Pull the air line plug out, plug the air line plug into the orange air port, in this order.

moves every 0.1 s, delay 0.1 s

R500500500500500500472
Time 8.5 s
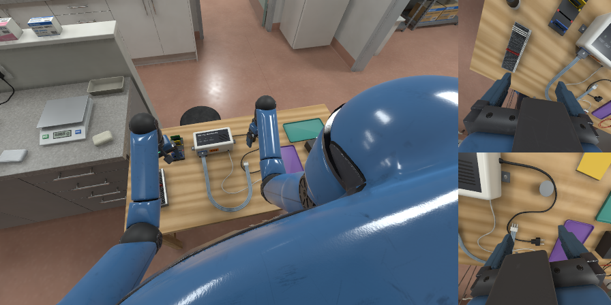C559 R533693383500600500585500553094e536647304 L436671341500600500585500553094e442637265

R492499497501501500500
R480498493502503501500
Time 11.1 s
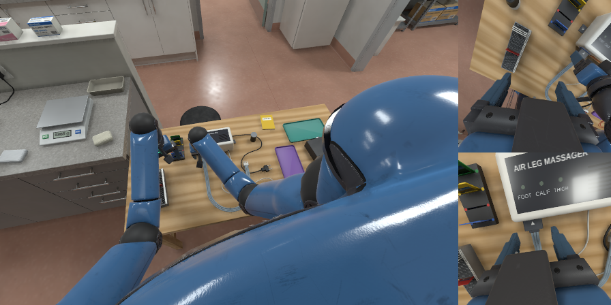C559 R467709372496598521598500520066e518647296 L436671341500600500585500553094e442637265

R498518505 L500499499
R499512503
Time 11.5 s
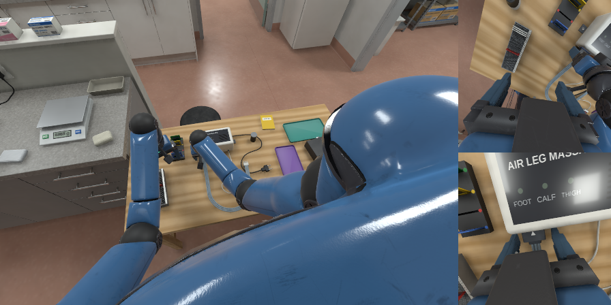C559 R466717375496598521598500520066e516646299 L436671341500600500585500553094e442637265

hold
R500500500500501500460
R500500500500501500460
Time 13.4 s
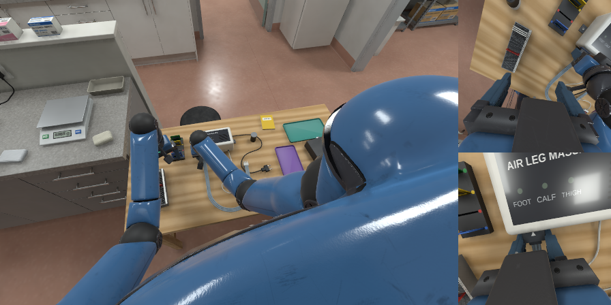C559 R466717375495598522598500519041e516646299 L436671341500600500585500553094e442637265

R504500484
R506500483
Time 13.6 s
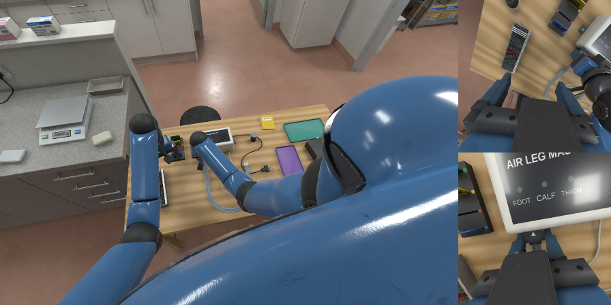C559 R466717373495597522598500519041e517647296 L436671340500600500585500553094e442637264

R508500488
R514499497
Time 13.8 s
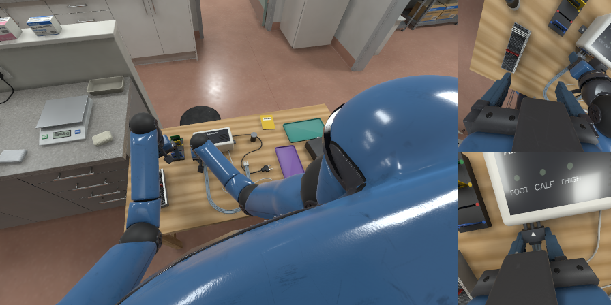C559 R467717370496598522598500519041e519648295 L436671341500600500585500553094e442637265

R521500504
R526501507
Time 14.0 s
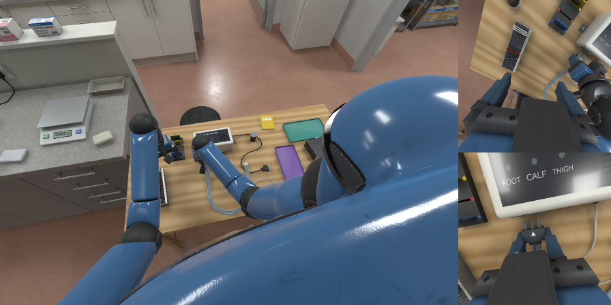C559 R470717370496598522598500519041e520649295 L436670341500600500585500553094e442637266

R526500508
R519500505
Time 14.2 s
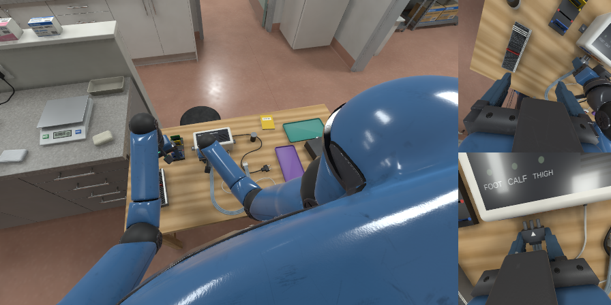C559 R476717371495598521598501519041e523649292 L436671341500600500585500553094e442637265

R510499502
R504499500
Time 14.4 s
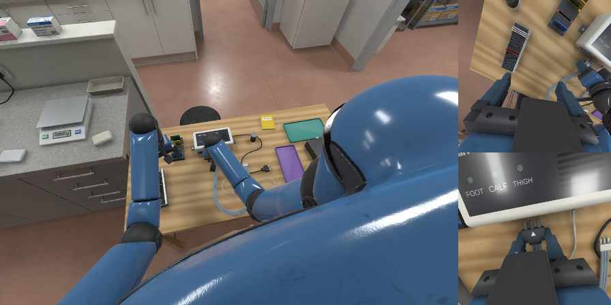C559 R480717372495598521598501519041e524650291 L436671341500600500585500553094e442637265

hold
hold
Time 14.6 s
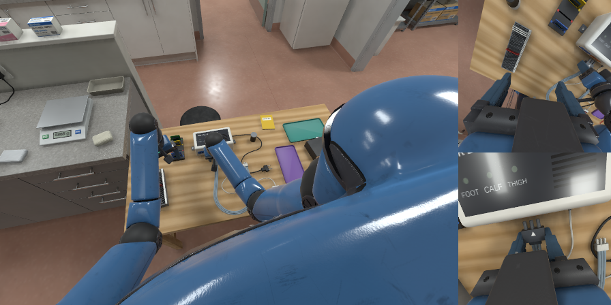C559 R481717372495598521598500519041e525650292 L436671341500600500585500553094e442637266

hold
hold
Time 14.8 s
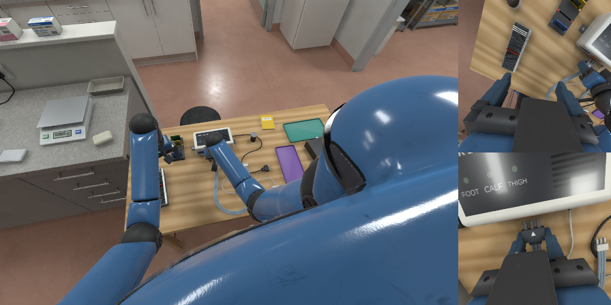C559 R481717372496598521598500519041e525650292 L436671341500600500585500553094e442637266

hold
hold
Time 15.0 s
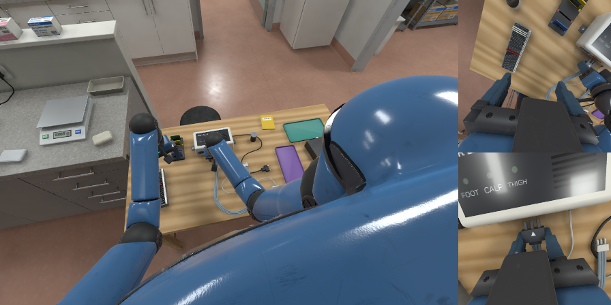C559 R481717372496598521598500519041e525650291 L436671341500600500585500553094e442637265

hold
hold
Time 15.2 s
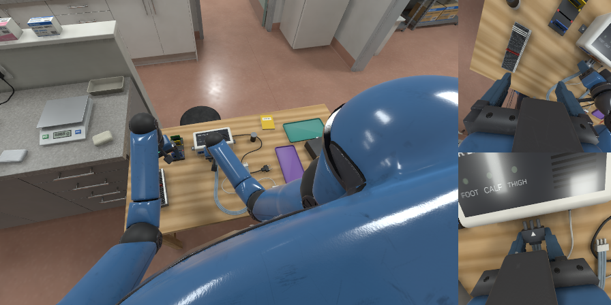C559 R481717372496598521598500519041e525650292 L436671341500600500585500553094e442637265

R500500503
R500499506
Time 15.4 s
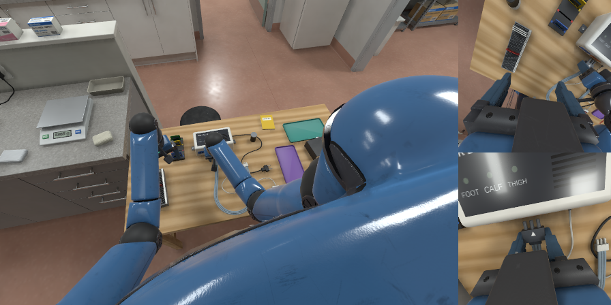C559 R481717372496598521598500519041e525650292 L436671341500600500585500553094e442637266

R500499506
hold
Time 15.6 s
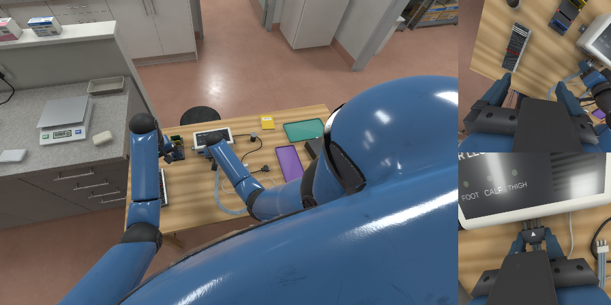C559 R481717373496598521598500519041e524649293 L436671341500600500585500553094e442637265

R501500501
R502500501
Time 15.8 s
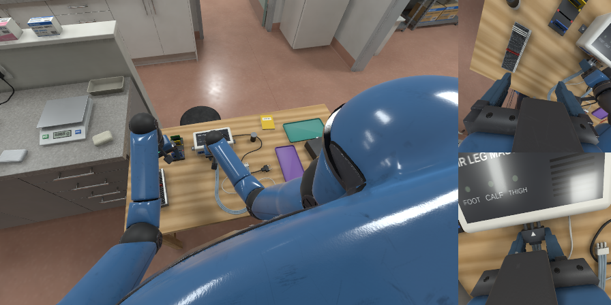C559 R481717374496598521598500519041e524649293 L436671341500600500585500553094e442637265

R501499503
R499499504
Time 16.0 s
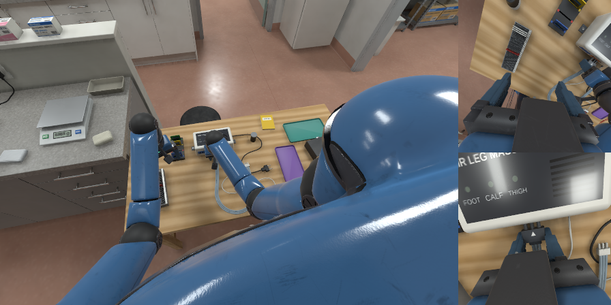C559 R481717374495598521598501520041e524649294 L436671341500600500585500553094e442637265

R499500504
hold
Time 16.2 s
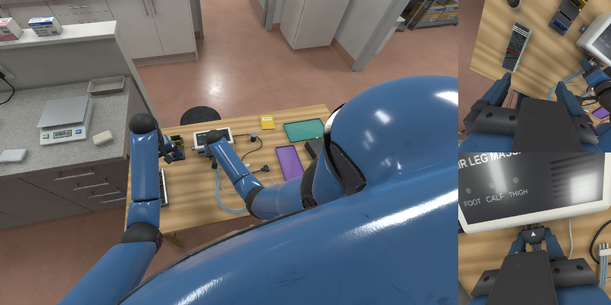C559 R481717375496598521598500519041e524649295 L436671341500600500585500553094e442637266

hold
hold
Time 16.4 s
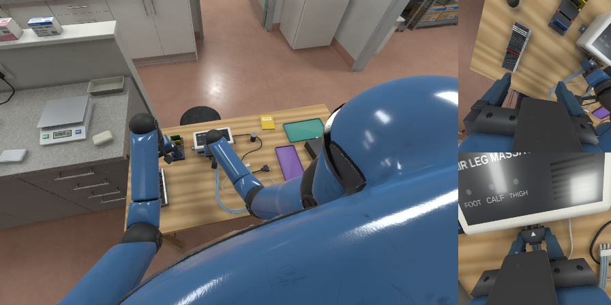C559 R481717375495598521598500519041e524649295 L436671341500600500585500553094e442637266

hold
hold
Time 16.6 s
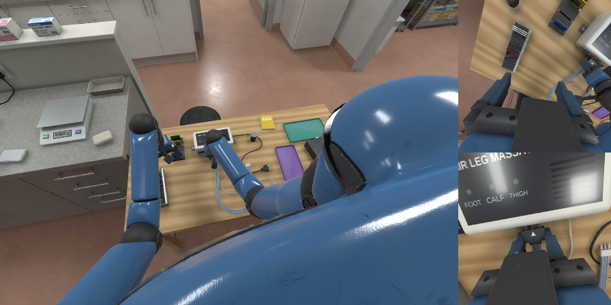C559 R481717375495598521598500519041e524649295 L436671341500600500585500553094e442637266

R499500506
R498500510
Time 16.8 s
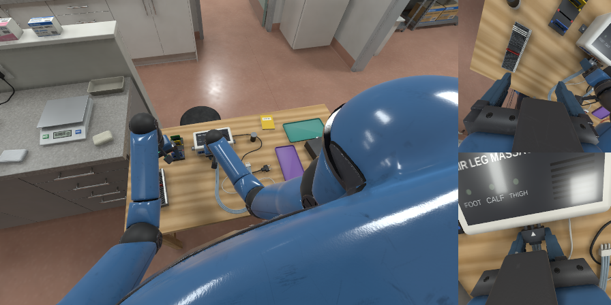C559 R481717375496598521598500519041e524649295 L436671341500600500585500553094e442637266

R498500512
R498500512
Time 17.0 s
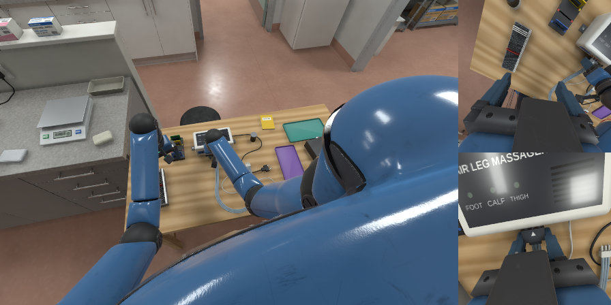C559 R481717377496598521598500519041e523648297 L436670341500600500585500553094e442637266

R498500513
R497500514
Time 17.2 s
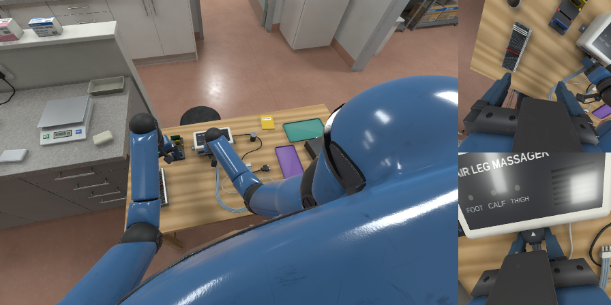C559 R481717378496598520598500520041e522648298 L436670342500600500585500553094e442637267

hold
hold
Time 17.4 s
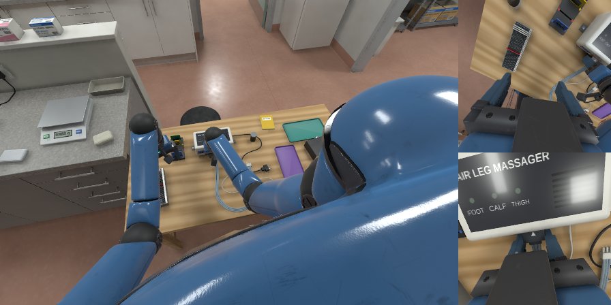C559 R480717379496598520598500519041e522648300 L436670342500600500585500553094e442637267

hold
hold
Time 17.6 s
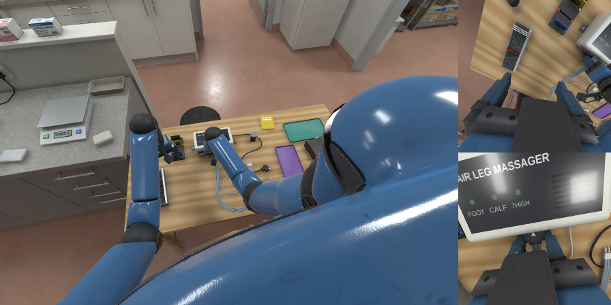C559 R480717379496598520598500519041e522648299 L436670342500600500585500553094e442637267

hold
hold
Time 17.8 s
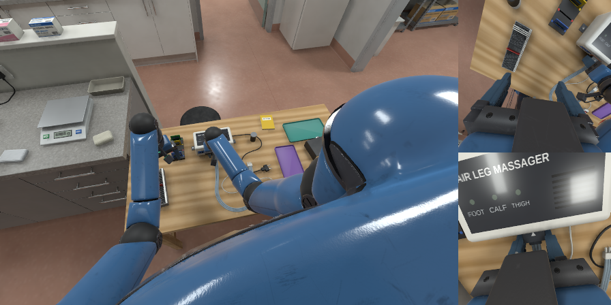C559 R480717379496598520598500519041e522648299 L436670342500600500585500553094e442637267

R499500506
R500500503
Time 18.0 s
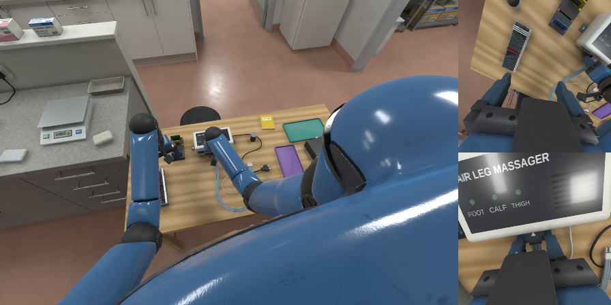C559 R480717379496598520598500519041e522648299 L436670342500600500585500553094e442637267

R500500500
R501500498
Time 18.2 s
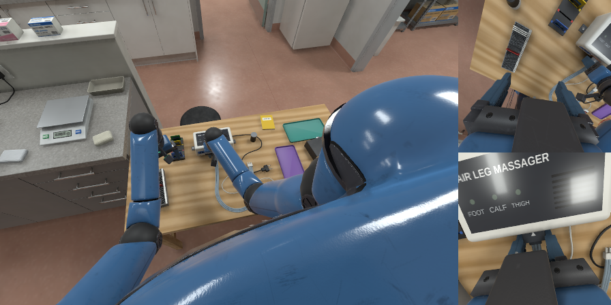C559 R481717378496598521598500519041e523648297 L436671341500600500585500553094e442637266

hold
R501500498
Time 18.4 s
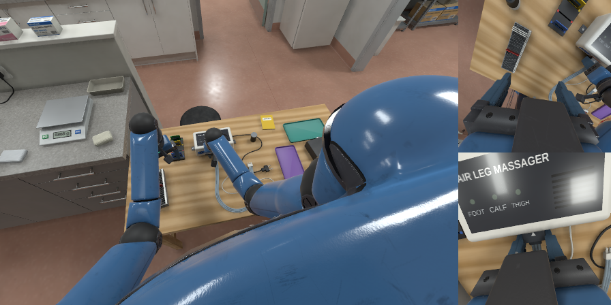C559 R481717377496598521598500519041e523648296 L436671341500600500585500553094e442637265

hold
hold
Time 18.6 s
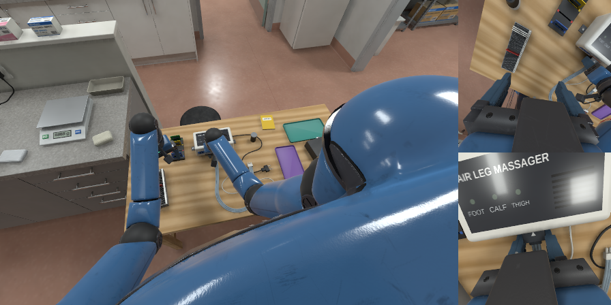C559 R481717377496598521598500519041e523648296 L436671341500600500585500553094e442637265

R501499497500499500521
hold
hold
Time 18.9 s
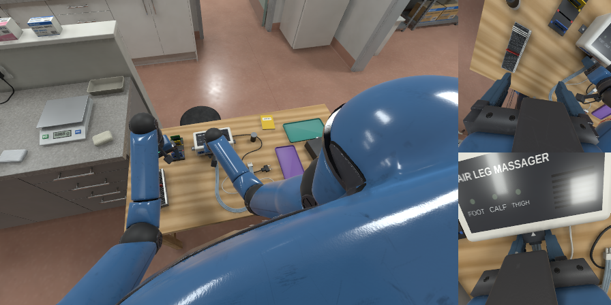C559 R481717377495598521598500519041e523648296 L436671341500600500585500553094e442637265

hold
R500500499
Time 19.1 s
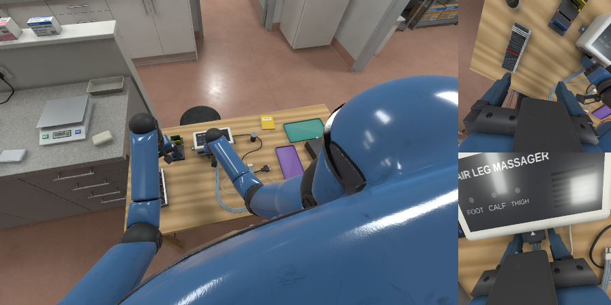C559 R481717377495598521598500520061e523648295 L436671341500600500585500553094e442637265

hold
hold
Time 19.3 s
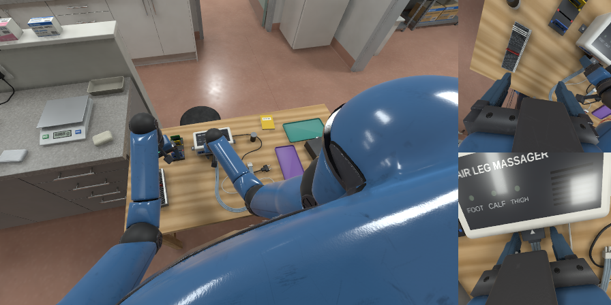C559 R481717377495598521598500520062e523648296 L436670341500600500585500553094e442637266

hold
hold
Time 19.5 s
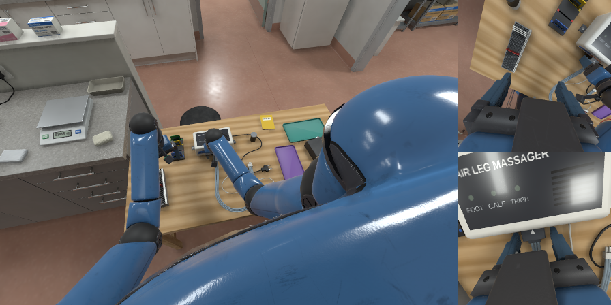C559 R481717377495598521598500520062e523648296 L436671341500600500585500553094e442637265

hold
hold
